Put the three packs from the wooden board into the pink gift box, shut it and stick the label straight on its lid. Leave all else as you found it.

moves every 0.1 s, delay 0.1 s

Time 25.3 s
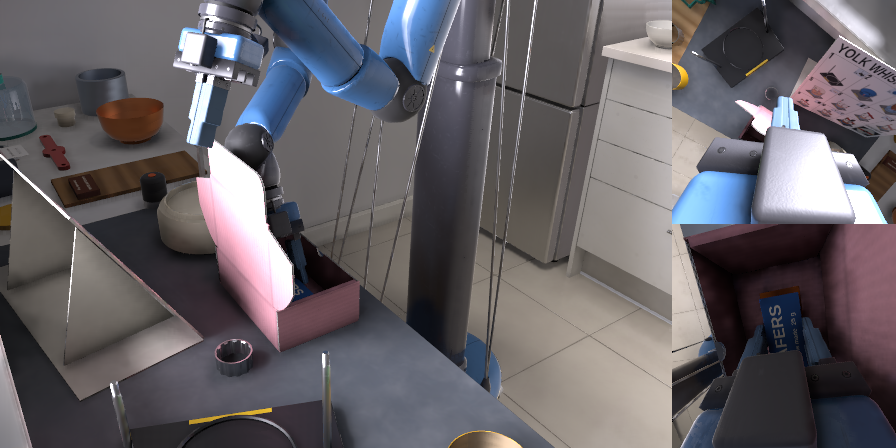C529 R478648463523590463416500445050e481571559 L457574432475589462416500554000e521574489

hold
hold
hold
R501496500
R501491501
R501484503
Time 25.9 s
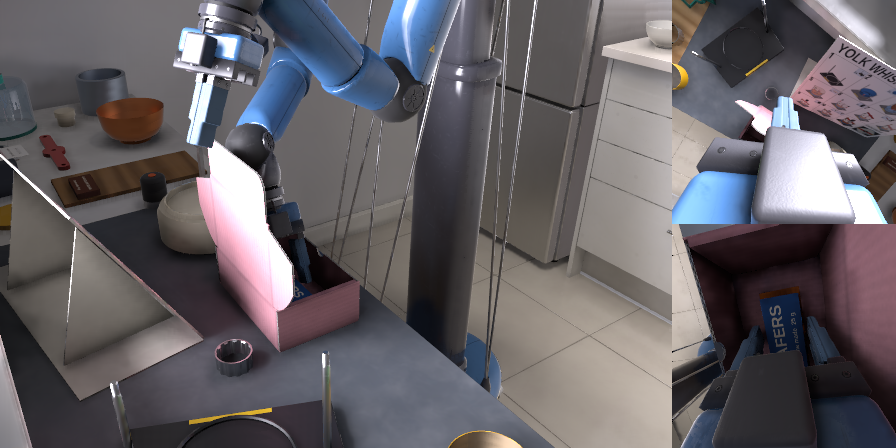C529 R478648463523590463416499445063e481571559 L457574432475589462416500554000e521574489

R500477505500501500505
R499468509501504500500
R496462514501508500500
R492459520501512500500
R486459527502517500500
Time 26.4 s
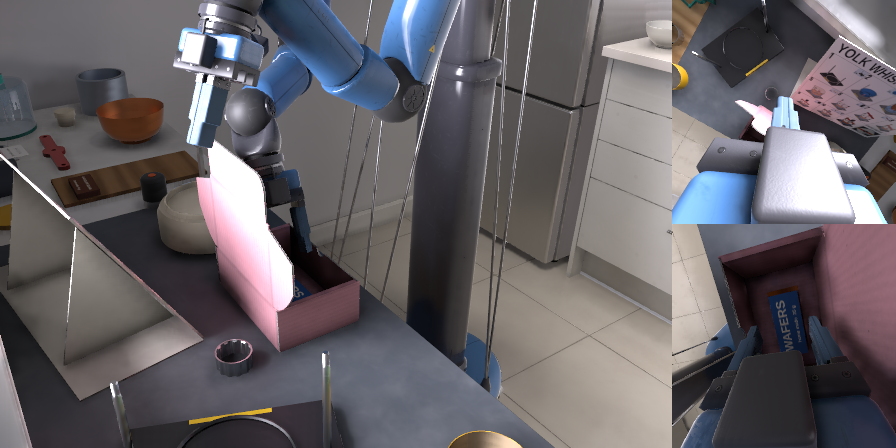C529 R477633467521590462413499451068e483575567 L457574432475589462416500554000e521574489

R480460532503524500500
R475463535504529501500
R470468536504533500500
R465473536504535500500
R463478536504536500500
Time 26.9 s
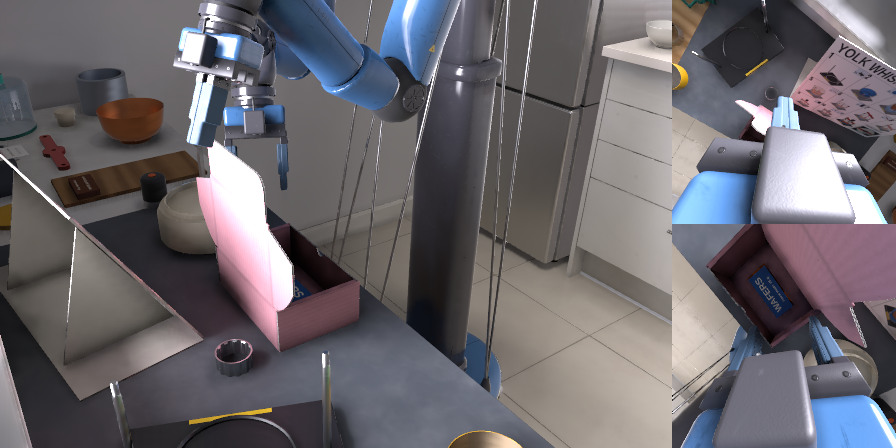C529 R465612485502592462400500496068e485579582 L457574433475589462416500554000e521574489

R461482535503537499500
R460487534502537499500
R458491534501537500500
R457494534501537500500
R456497534501537500500
